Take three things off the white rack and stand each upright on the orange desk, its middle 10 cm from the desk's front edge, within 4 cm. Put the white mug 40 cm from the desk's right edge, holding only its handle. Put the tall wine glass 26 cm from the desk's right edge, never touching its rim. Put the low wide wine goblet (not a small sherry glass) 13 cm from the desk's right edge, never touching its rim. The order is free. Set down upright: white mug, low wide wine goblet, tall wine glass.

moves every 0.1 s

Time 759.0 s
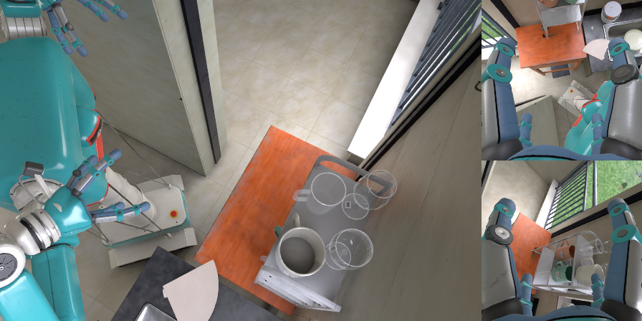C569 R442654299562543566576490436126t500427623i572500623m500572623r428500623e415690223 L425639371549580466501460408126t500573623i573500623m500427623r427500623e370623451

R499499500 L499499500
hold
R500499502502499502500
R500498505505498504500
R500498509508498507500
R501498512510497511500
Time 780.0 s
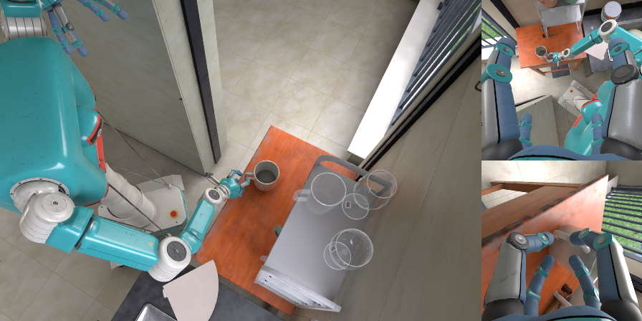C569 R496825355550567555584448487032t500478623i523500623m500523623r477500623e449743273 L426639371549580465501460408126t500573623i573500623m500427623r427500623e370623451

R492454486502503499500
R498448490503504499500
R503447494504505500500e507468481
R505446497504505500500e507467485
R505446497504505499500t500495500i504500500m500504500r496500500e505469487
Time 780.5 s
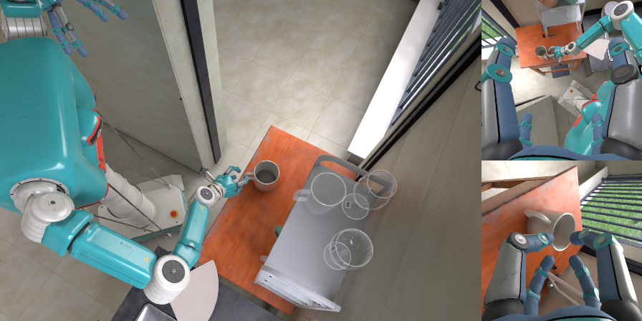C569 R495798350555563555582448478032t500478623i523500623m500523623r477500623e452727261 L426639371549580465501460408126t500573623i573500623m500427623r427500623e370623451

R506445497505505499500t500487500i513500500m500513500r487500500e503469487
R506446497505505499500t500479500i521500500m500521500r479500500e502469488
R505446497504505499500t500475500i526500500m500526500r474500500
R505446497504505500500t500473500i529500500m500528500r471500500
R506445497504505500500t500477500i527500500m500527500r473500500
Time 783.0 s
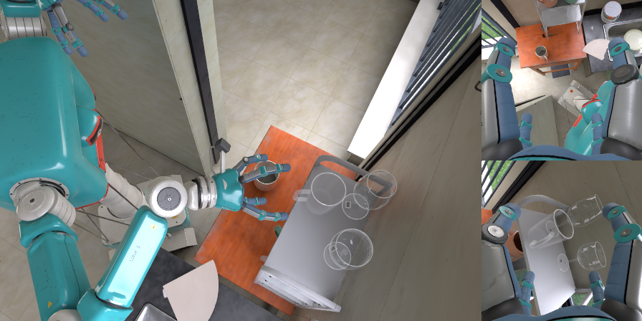C569 R514672299593534516522487403120t500434623i566500623m500566624r434500623e426672233 L425639371549580466501460408126t500573623i573500623m500427623r427500623e370623451

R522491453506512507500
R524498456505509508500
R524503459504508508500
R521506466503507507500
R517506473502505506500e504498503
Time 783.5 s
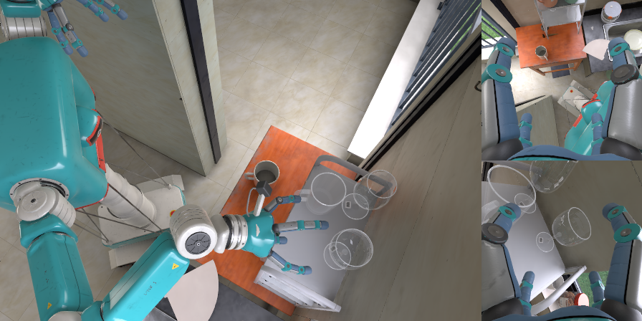C569 R527672276589546504505498400120t500434623i566500623m500566624r434500623e426673233 L426639371549580465501460408126t500573623i573500623m500427623r427500623e370623451

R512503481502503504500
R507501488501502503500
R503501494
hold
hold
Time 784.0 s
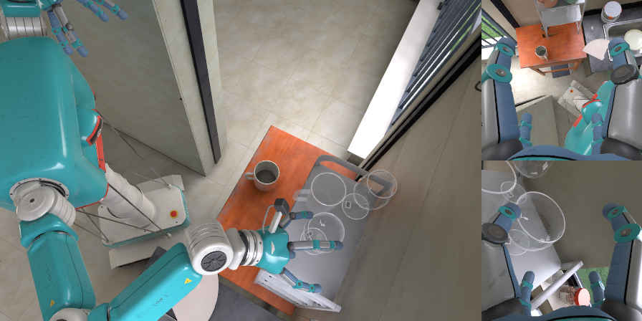C569 R531674270586550502502500400120t500434623i566500623m500566624r434500623e427672234 L426639371549580466501460408126t500573623i573500623m500427623r427500623e370623451

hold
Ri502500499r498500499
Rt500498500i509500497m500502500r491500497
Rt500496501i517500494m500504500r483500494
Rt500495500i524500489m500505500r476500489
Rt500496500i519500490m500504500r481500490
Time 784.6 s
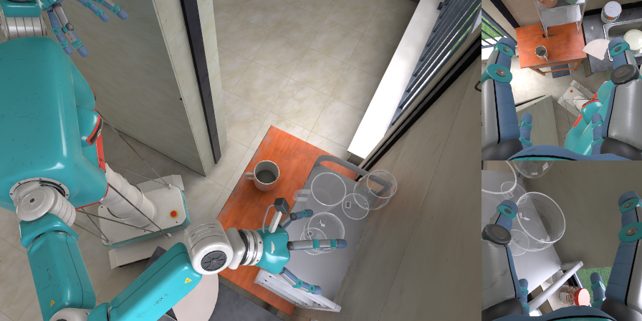C569 R531674270586550502502500400126t500429623i585500616m500571623r415500616e427672234 L426639371549580465501460408126t500573623i573500623m500427623r427500623e370623451

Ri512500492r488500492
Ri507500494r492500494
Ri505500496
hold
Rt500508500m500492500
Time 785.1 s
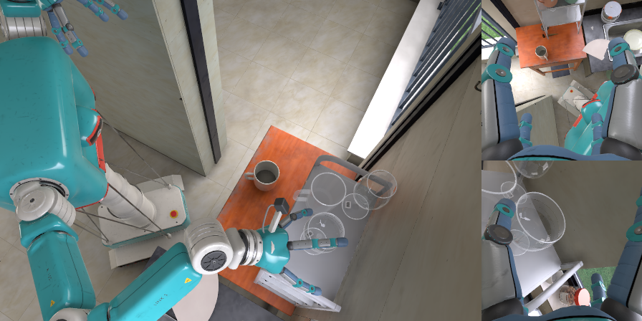C569 R531674270586550502502500400126t500428623i596500609m500572623r404500608e427672234 L426639371549580465501460408126t500573623i573500623m500427623r427500623e370623451

R499499501500498501500t500512500m500488500
R499499503500496503500t500511500
R498499504499494505500t500507500m500496500
R498499505499492507500t500502501i499500501m500495501r501500501
R499500506498491509500t500497500i501500500m500498500r501500500
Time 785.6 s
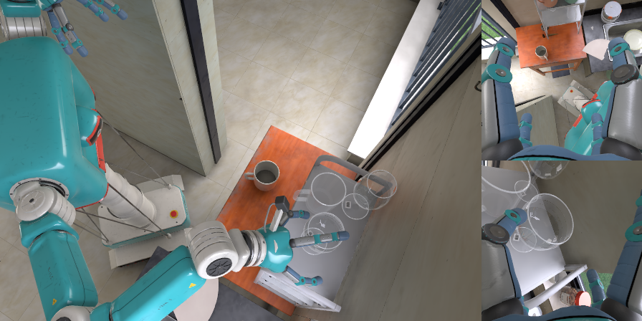C569 R530674272581558510513499401106t500440624i596500609m500560624r404500609e428672235 L425639371549580466501460408126t500573623i573500623m500427623r427500623e370623451

R500501507498490509500t500500499m500497499
R501502508498489508500t500502499m500498499r499500499
R503505508499490507500t500503500i499500501m500498500r498500498
R507509508499492507500t500510501i498500501m500487501r499500499
R510512508499494506500t500501500i501500499m500497500r498500498
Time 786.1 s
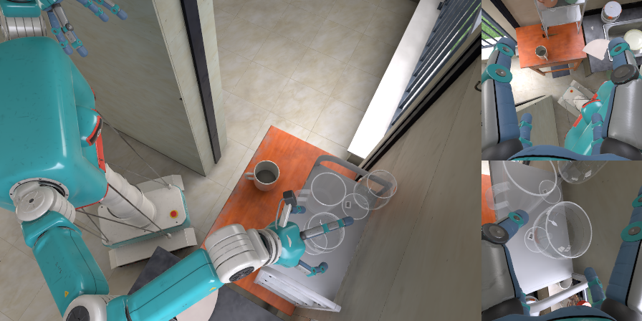C569 R532678277569569522530500405094t500445624i594500610m500552624r407500611e435672240 L425639371549580466501460408126t500573623i573500623m500427623r427500623e370623451

R512513507t500506500i499500500m500490500r499500499
R511512505500499501500t500497499i502500498m500507499r497500497
R509510504i501500499
R506507502
R504504501t500498500
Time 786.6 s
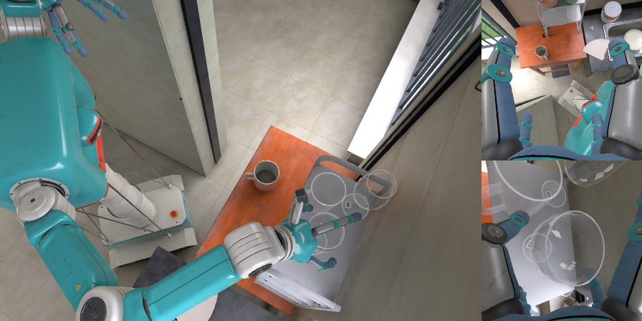C569 R537684280567571523532500405100t500443623i596500608m500557623r408500612e439674244 L426639371549580466501460408126t500573623i573500623m500427623r427500623e370623451

R502501501m500501500
hold
hold
Rt500506500m500496500r496500496
Rm500495500
hold
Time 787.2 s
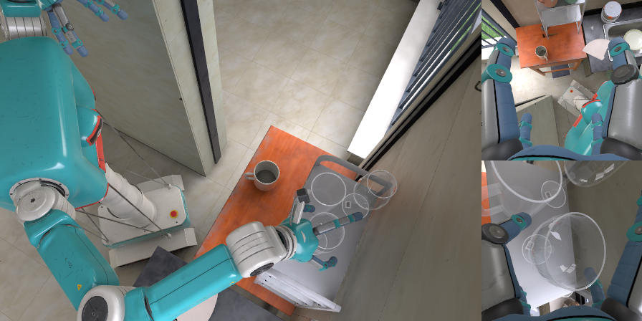C569 R538684280567571523532500405092t500448623i596500608m500554623r408500612e440674244 L426639371549580465501460408126t500573623i573500623m500427623r427500623e370623451

Rm500495500
Rm500495500
Rt500501500m500495500
Rt500502500m500495500
Rt500503500m500495500
Rt500504500m500495500
Rm500495500
Rt500503500m500495500
Rt500503500m500495500
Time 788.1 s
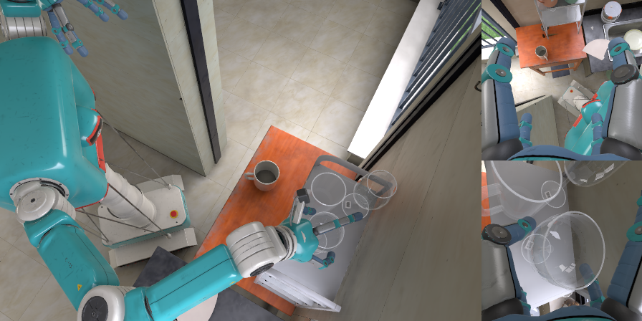C569 R538684280567571523532500405077t500453623i596500608m500543623r408500612e440674244 L426639371549580466501460408126t500573623i573500623m500427623r427500623e370623451

Rt500504500m500495500
Rt500501500m500498500
Rt500507499i498500502m500490498r497500497
Rt500513498i496500504m500481496r499500500
Rt500517497i495500504m500476494r503500502
R499497500i495500504r504500503
R499495500t500518497i495500504m500476494r505500504
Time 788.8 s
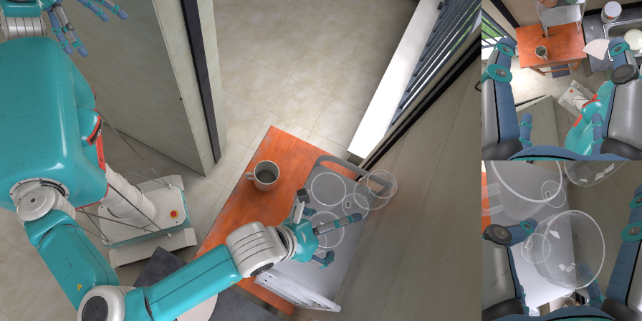C569 R538684280567571523532500405072t500455623i591500612m500540623r410500614e440674244 L426639371549580466501460408126t500573623i573500623m500427623r427500623e370623451

R499492500i495500504r506500504
R499490500i494500504
R499490500i494500504
R499491500i494500504r504500503
Ri494500503r505500503
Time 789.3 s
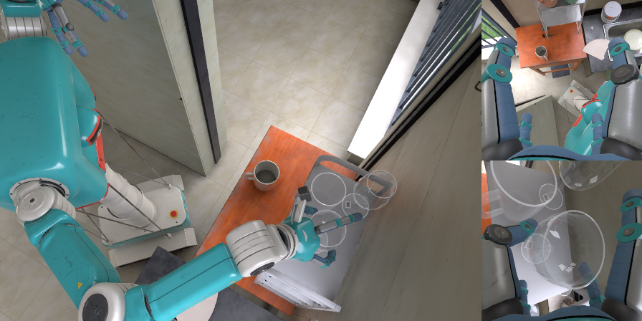C569 R538681280567571523532500405072t500455623i584500618m500541623r416500618e441673245 L426639371549580466501460408126t500573623i573500623m500427623r427500623e370623451

hold
Rr500500499
Ri496500502r500500499
R498498500i496500502r501500500
R495497501r505500502
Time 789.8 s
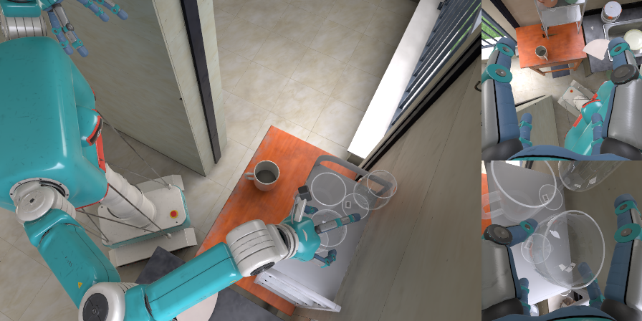C569 R538680280567571523532500405072t500455623i578500621m500541623r420500620e441673245 L426639371549580466501460408126t500573623i573500623m500427623r427500623e370623451

R490496503
R483495506
R476494508
R469493512
R463494516
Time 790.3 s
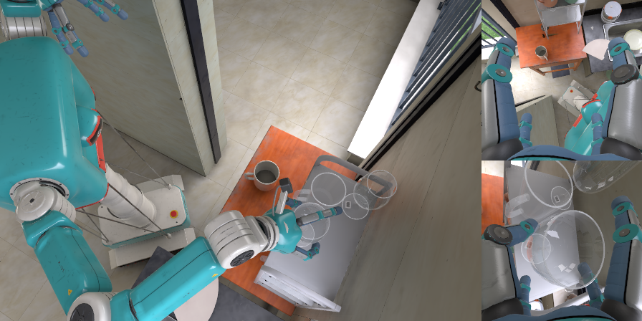C569 R528679284567571523532500405072t500455623i576500622m500541623r424500621e435672240 L426639371549580465501460408126t500573623i573500623m500427623r427500623e370623451

R459498522e480494487
R456502527500501500500
R458507530500502500500
R462512533500502500500
R468521535500503501500
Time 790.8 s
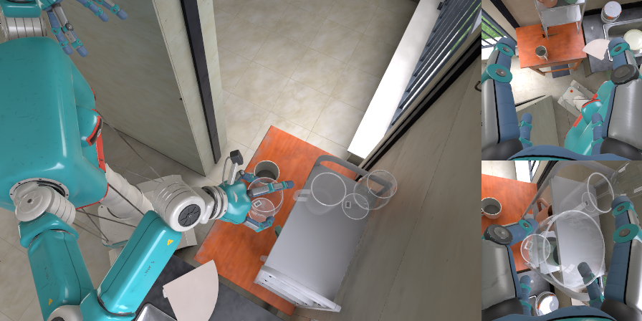C569 R507682299568570521529500404072t500455623i576500622m500541623r424500621e428670236 L425639371549580465501460408126t500573623i573500623m500427623r427500623e370623451

R473528535500503501500
R481535533501504500500
R489540531501504500500
R496544527500504500500
R501546524500505500500e523508517
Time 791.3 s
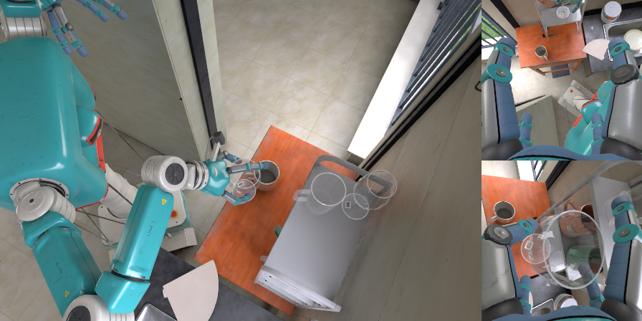C569 R498702316569570515522500402072t500455623i576500622m500541623r424500621e436673241 L425639371549580466501460408126t500573623i573500623m500427623r427500623e370623451

R505547522501505500500
R506547520501504500500
R505547514500504500500e523529515
R504546510500504500500e522549512
R502548505500503500500e516563507
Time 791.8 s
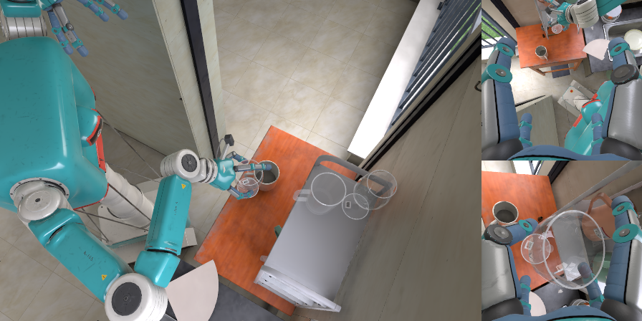C569 R501728325571570510514500401072t500455623i576500622m500541623r424500621e449687249 L426639371549580465501460408126t500573623i573500623m500427623r427500623e370623451

R500550500500503500500e507564503 Le499500500
R496551495500503500500e498559499
R493551492500503500500e492552496
R491549488500503499500e486544491
R490548484e481540489
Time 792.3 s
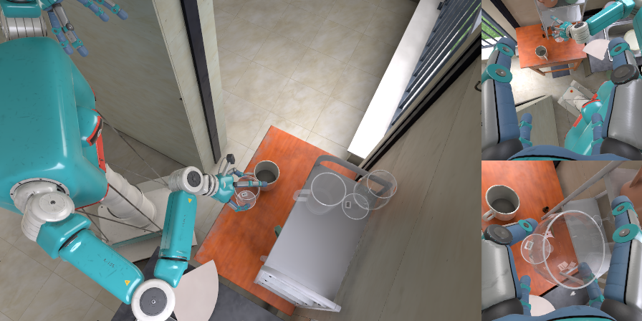C569 R499757322571570506509500400072t500455623i576500622m500541623r424500621e447717248 L426639371549580465501460408126t500573623i573500623m500427623r427500623e370623451

R488547481500501500500e476536485
R486546480500501500500e474532485
R486545478500501499500e471529485
R486544477500501499500e467531486
R486544476500501500500e461535488
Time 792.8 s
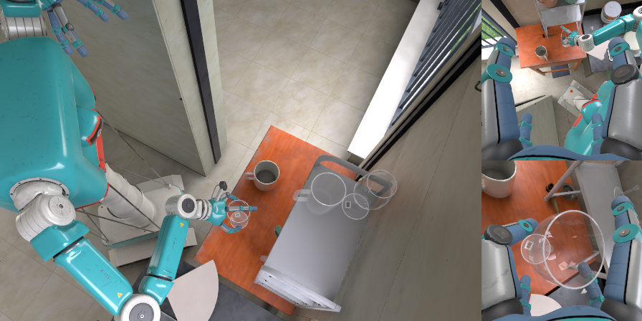C569 R493782311572570505507500400072t500455623i576500622m500541623r424500621e432735241 L426639371549580465501460408126t500573623i573500623m500427623r427500623e370623451

R485544477500501500500e457537491
R487541479e459533495
R488538482500501500500e462529499
R492532487e469525504
R495527493e477521507
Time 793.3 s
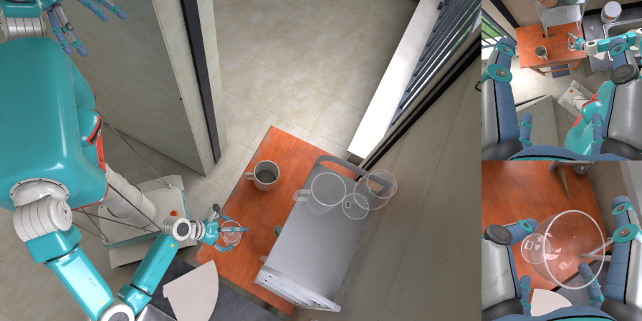C569 R486804301571570504505500400072t500455623i576500622m500541623r424500621e411752239 L425639371549580465501460408126t500573623i573500623m500427623r427500623e370623451

R498519497e485517508
R499512500e490512507
R499506500e494507505
hold
hold
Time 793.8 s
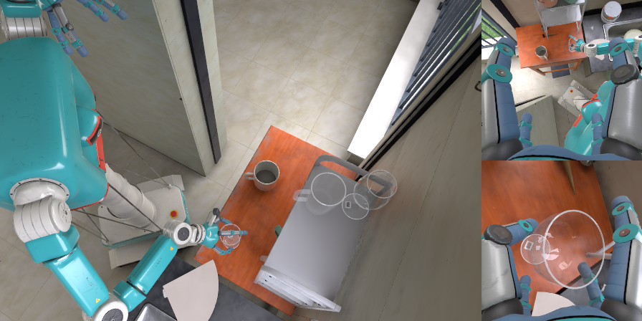C569 R486811300572570504505500400072t500455623i576500622m500541623r424500621e406757242 L425639371549580466501460408126t500573623i573500623m500427623r427500623e370623451

hold
R499501500
R499505500e494508506
R499510500e489513510
R499513500e487515512
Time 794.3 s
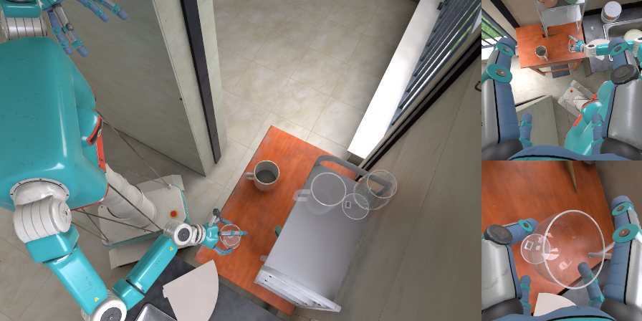C569 R486814300571570504505500400072t500455623i576500622m500541623r424500621e403760244 L426639371549580466501460408126t500573623i573500623m500427623r427500623e370623451

R500512500e489513511
R499510500e491510509
R499506500e493507507
R499504499t500513498m500481496e494506506
Rt500504500m500493500
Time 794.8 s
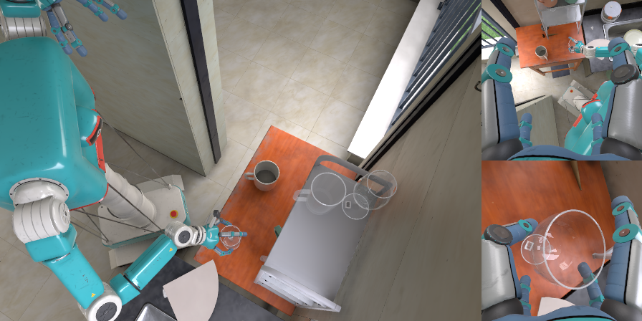C569 R486818301572569504506500400072t500455623i576500622m500541623r424500621e399765248 L425639371549580465501460408126t500573623i573500623m500427623r427500623e370623451

Rt500499500m500501500
Rt500498500m500502500
Rt500497500m500504500
Rt500496501m500504500
Rt500489501i510500495m500513500r491500495
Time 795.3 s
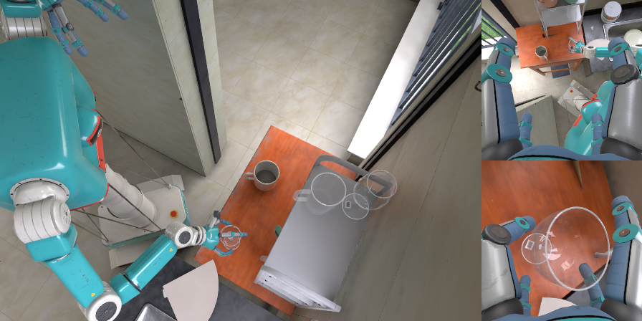C569 R486819300572570504505500400079t500451623i576500622m500544623r424500621e398766248 L426639371549580465501460408126t500573623i573500623m500427623r427500623e370623451

Rt500491500i512500493r486500492
Rt500495499i512500493
Rt500500499i510500493r487500491
Rt500502500i510500493r491500494
Rt500501500i508500494r493500495
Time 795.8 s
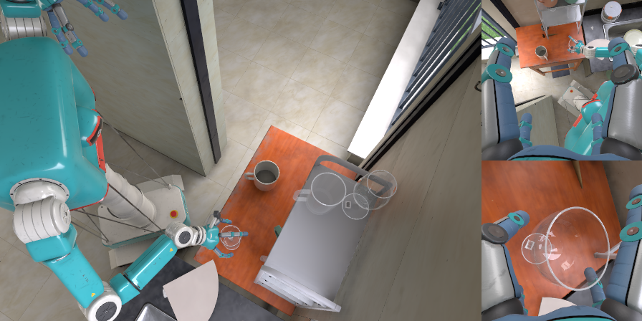C569 R486819300572570504505500400098t500444623i591500613m500555623r407500611e398766248 L425639371549580466501460408126t500573623i573500623m500427623r427500623e370623451

hold
R500499500
hold
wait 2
R495494500e492503502
R490489499e485505502
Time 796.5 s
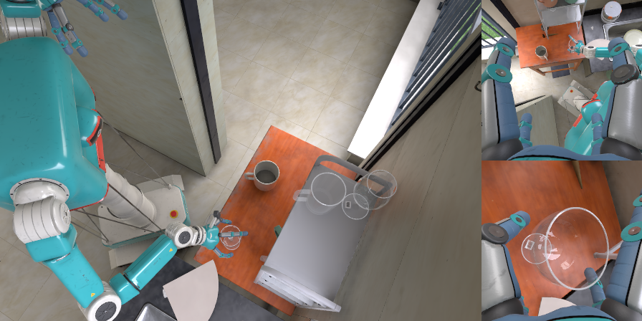C569 R485819300572570504506500400097t500445623i596500609m500555623r404500609e397766248 L426639371549580466501460408126t500573623i573500623m500427623r427500623e370623451

R482481497499501500500e482500495
R477472497
R481462504499499498500
R491457513499498497500e502497496
R507459524499497496500e519502507
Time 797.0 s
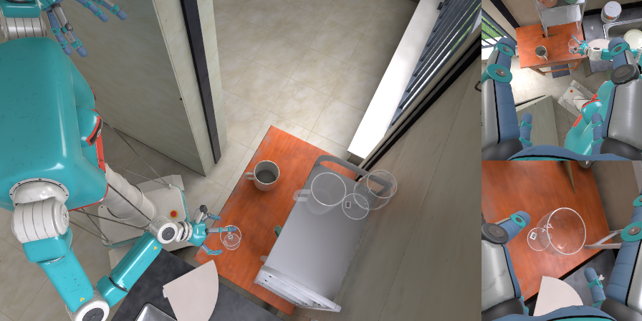C569 R477802302573568504506499400097t500445623i596500609m500555623r404500609e391765245 L425639371549580466501460408126t500573623i573500623m500427623r427500623e370623451

R520465532498497495500e531507518
R528469537498497495500e538508526
R531472537498496495500m500499500e540506529
R531471536498496495500t500505500i499500501m500493500r501500501e540502529
R530469534498496495500t500500499i500500499m500499500r500500499e539498529
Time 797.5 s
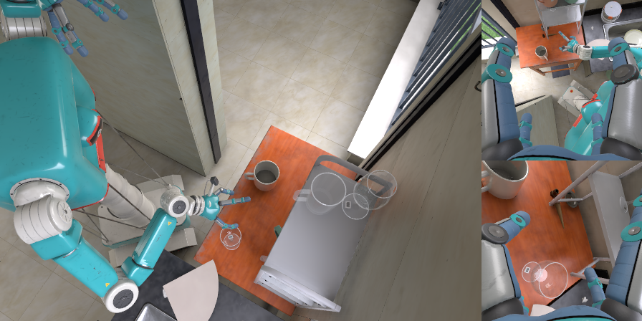C569 R491786321579561506513494401095t500445623i596500609m500554623r404500609e411767258 L425639371549580466501460408126t500573623i573500623m500427623r427500623e370623451

R529464531499496495500t500501500e537494527
R526460527499497495500t500498500e535491523
R520456521498497495500e532488518
R516453516498496495500i502500498r498500498e529486514
R512449511499496495500i502500498r498500498e527483510
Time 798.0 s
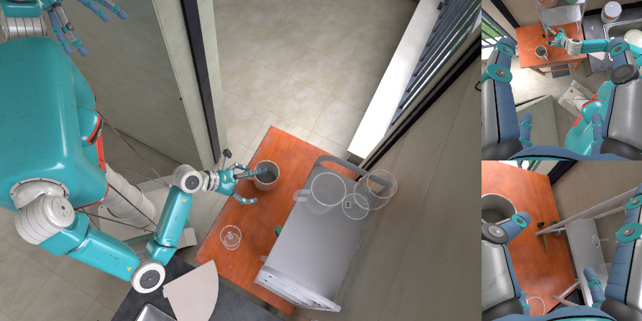C569 R505764334584554510519489402095t500445623i593500611m500554623r407500611e430762270 L426639371549580465501460408126t500573623i573500623m500427623r427500623e370623451

R509448506499497495500i502500498r498500498e525481507
R506445503498497495500i502500498r498500498e524479506
R503445500498497496500i504500496r498500498e523478504
R501445497499497496500r498500498e522477503
R500446496499498496500r498500498e522476503
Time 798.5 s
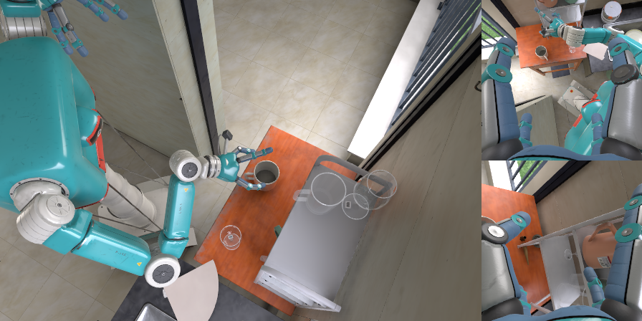C569 R508735336587547514523485404095t500445623i592500612m500554623r409500613e443751272 L426639371549580466501460408126t500573623i573500623m500427623r427500623e370623451

R500445495499498496500e521473504
R500445495499497496500e520471504
R500445496499497496500r496500497e519471505
R500445495498498496500e519468506
R500445495498498497500e518466506
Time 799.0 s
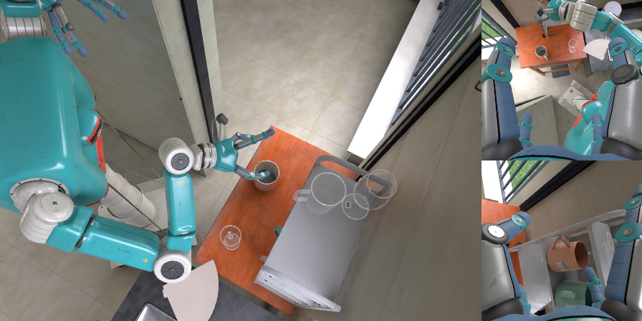C569 R509705334590541516526480406095t500445623i592500612m500554623r408500613e454735275 L426639371549580466501460408126t500573623i573500623m500427623r427500623e370623451

R500446496499497497500r497500497e516466506
R501446495499497496500r497500497e513467505
R502445493498497496500r497500497e512464504
R506446490498497497500r498500498e509463500
R512450487498497498500
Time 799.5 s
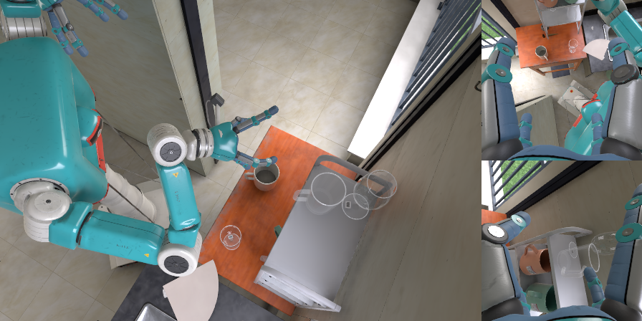C569 R511677330591537520530476408095t500445623i592500612m500554623r407500612e461715277 L425639371549580466501460408126t500573623i573500623m500427623r427500623e370623451

R520455481498497499500
R527463476497497500500r496500496
R534473471497497501500
R539484469497497502500
R542495468497498503500
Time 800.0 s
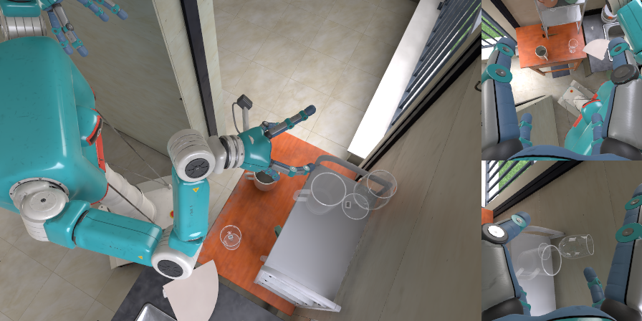C569 R527659317589539524536472411095t500445623i592500612m500554623r408500612e462701274 L426639371549580466501460408126t500573623i573500623m500427623r427500623e370623451

R542502468497498504500
R540507469497498504500
R538509472497499504500
R532509476498499504500
R525506481498499503500
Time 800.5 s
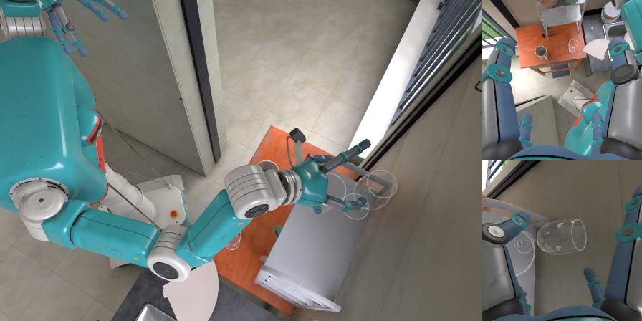C569 R548663301584548524541471414095t500445623i592500612m500554623r408500612e462695273 L426639371549580466501460408126t500573623i573500623m500427623r427500623e370623451

R517504486
R510503491499500501500
R505500495
hold
hold
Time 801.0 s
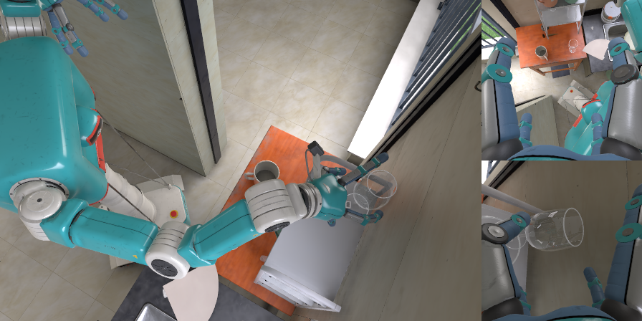C569 R554665297583550524543470415095t500445623i592500612m500554623r408500612e462692274 L426639371549580465501460408126t500573623i573500623m500427623r427500623e370623451

hold
R498503501
R499508502
R506513504
R512514506
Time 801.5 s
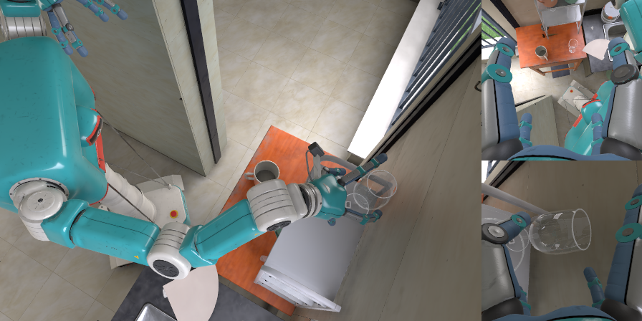C569 R556669298583550524543470415095t500445623i592500612m500554623r408500612e462694274 L425639371549580466501460408126t500573623i573500623m500427623r427500623e370623451

R516514506
R516511506
R513508504500500500500
R509505503
R506503502
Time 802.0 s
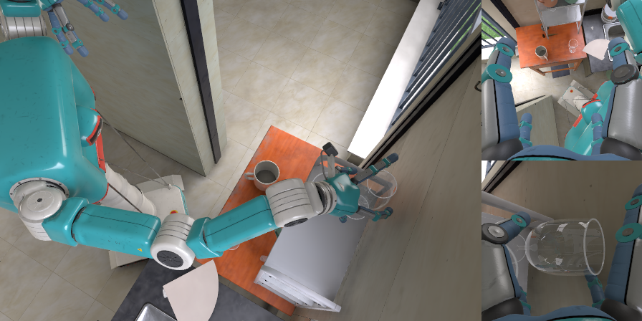C569 R563675300583550524543470415095t500445623i592500612m500554623r408500612e463694279 L426639371549580466501460408126t500573623i573500623m500427623r427500623e370623451

R504501501
hold
hold
Rt500505500m500496500
R499499500m500495500
Rm500495500
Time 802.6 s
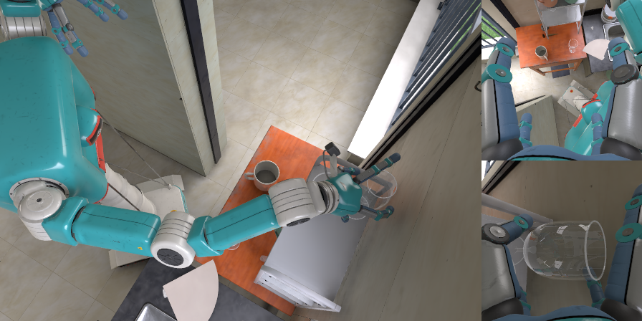C569 R564676301583550524543470415088t500449623i592500612m500551623r408500612e463693280 L426639371549580466501460408126t500573623i573500623m500427623r427500623e370623451

Rt500503500m500495500
Rm500495500
Rm500495500
Rt500502500m500495500
Rt500503500m500495500
Rt500504500m500495500
Rt500504500m500495500
Rt500505500m500495500
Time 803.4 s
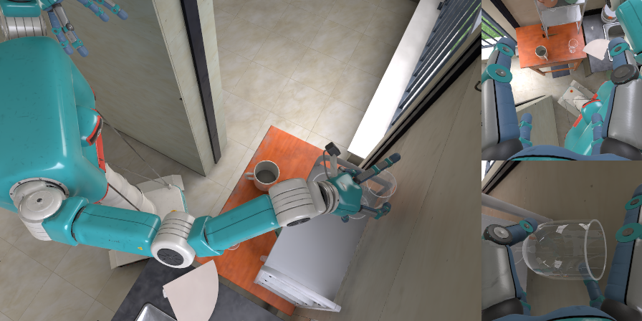C569 R564676301583550524543470415073t500455623i592500612m500541623r408500612e463693280 L426639371549580465501460408126t500573623i573500623m500427623r427500623e370623451

Rt500505500m500495500
Rt500505500m500499500
Rt500505499i503500497m500492498r497500497
Rt500511498i501500499m500483496r499500499
Rt500515497i498500502m500475493r502500502
Rt500515497i496500503r504500503
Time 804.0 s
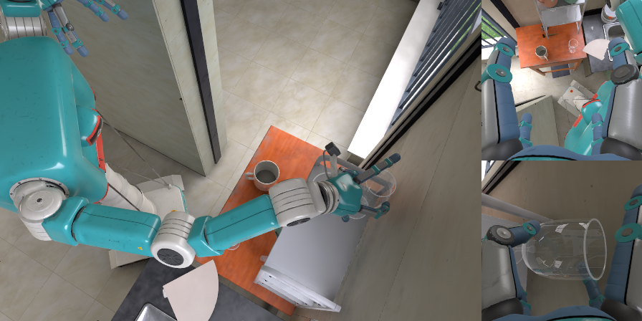C569 R564676301583550524543470415067t500458623i591500613m500538623r409500613e463693280 L426639371549580466501460408126t500573623i573500623m500427623r427500623e370623451

R499497500t500517496i496500503m500476493r504500503
R499495500i496500503r504500503
R499492500i496500503r504500503
R498489500
R498489500
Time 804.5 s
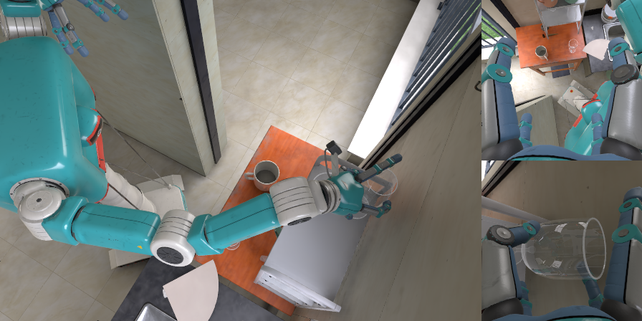C569 R564674301583550524543471415066t500458623i586500617m500538623r415500617e463691280 L426639371549580466501460408126t500573623i573500623m500427623r427500623e370623451

R498491500
R499494500
hold
hold
hold
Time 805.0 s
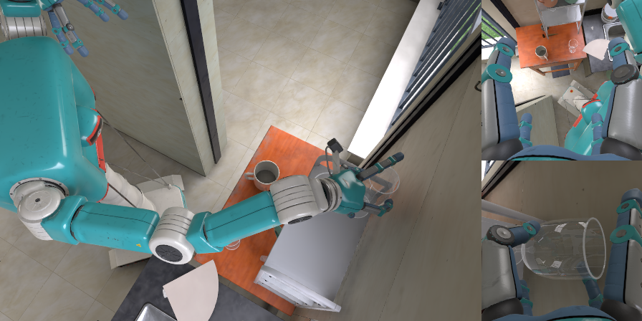C569 R564672301583550524543470415066t500458623i584500618m500538623r416500618e463689281 L426639371549580466501460408126t500573623i573500623m500427623r427500623e370623451

R496497495
R494497490
R492496483
R490495477
R486493471
